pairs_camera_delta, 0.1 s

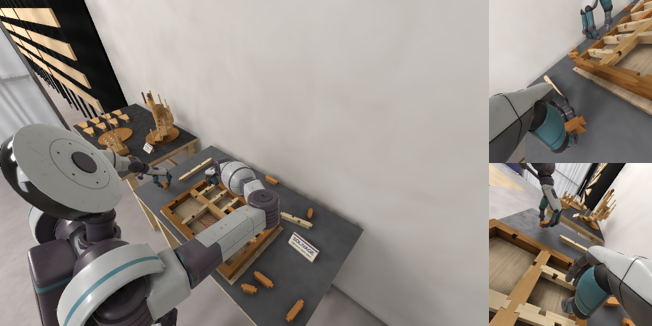R -193 140 1381, 4 77 63, -63 -47 62, 34, tips 21 31 153, 34 85 154, 9 85 154. L -546 147 1497, 6 78 63, -83 39 -41, 19, tips 21 -38 153, 34 -76 155, 9 -78 154. Base. Camera 1848, -6 -78 -63

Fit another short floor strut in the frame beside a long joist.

R: position x=+48 y=+11 z=-19 rotation rx=+0.5 ry=+5.1 rz=+4.5 grip=-1 thumb thumb_x=+0 thumb_y=+0 thumb_z=+0 index index_x=+0 index_y=+0 index_z=+0 middle middle_x=+0 middle_y=+0 middle_z=+0 | L: position x=+7 y=-29 z=-33 rotation rx=+0.0 ry=-0.1 rz=-0.4 grip=-15 thumb thumb_x=+2 thumb_y=-16 thumb_z=-4 index index_x=-1 index_y=+8 index_z=-3 middle middle_x=+0 middle_y=+8 middle_z=-3 | base forward=+0 left=+0 turn_left=+0.0
